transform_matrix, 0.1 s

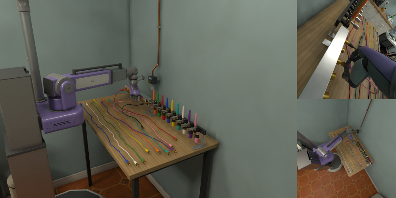R 611 133 68, 1 21 -98, -23 -95 -21, 0, tips 16 38 104, 19 57 103, 7 33 70, -8 28 65, -17 31 56. Base. Camera -190 -1332 742, 49 79 -36, 85 -53 0
matrix: 0.972 -0.233 0.009 0.611 -0.229 -0.950 0.213 0.133 -0.041 -0.209 -0.977 0.068; gripper: 0.000; thumb: 0.016 0.038 0.104; index: 0.019 0.057 0.103; middle: 0.007 0.033 0.070; ring: -0.008 0.028 0.065; little: -0.017 0.031 0.056
base: 0.000 0.000 0.000

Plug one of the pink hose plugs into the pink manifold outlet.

matrix: 0.972 -0.233 0.010 0.614 -0.229 -0.950 0.213 0.132 -0.040 -0.210 -0.977 0.069; thumb: 0.022 0.063 0.084; index: 0.025 0.034 0.084; middle: 0.007 0.032 0.071; ring: -0.008 0.028 0.063; little: -0.016 0.030 0.058
